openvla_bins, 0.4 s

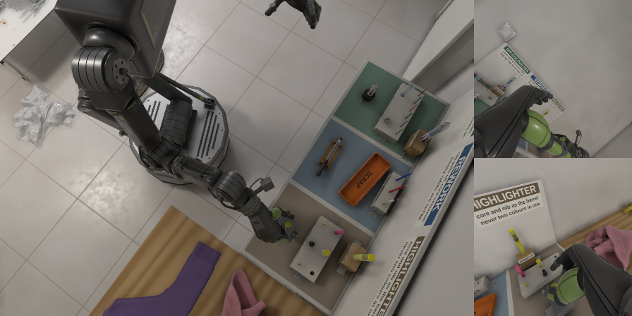R 151 185 918, 74 11 66, 13 95 -30, 19, tips 15 23 124, 15 70 126, 6 44 68, -9 40 62, -22 40 56. L 141 -374 874, -31 87 -39, -94 -22 25, 96, tips 15 12 123, 21 -106 124, 4 -106 125, -13 -107 122, -28 -104 102. Base. Camera 1061, 0 -28 -96

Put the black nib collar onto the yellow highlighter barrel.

167 162 142 130 123 117 58 128 128 128 128 128 128 128 128 130 128 128 129 128 128 129 128 128 128 128 128 128 255 128 128 128 128 128 128 128 128 128 128 128 128 128 128 128 128 128 128
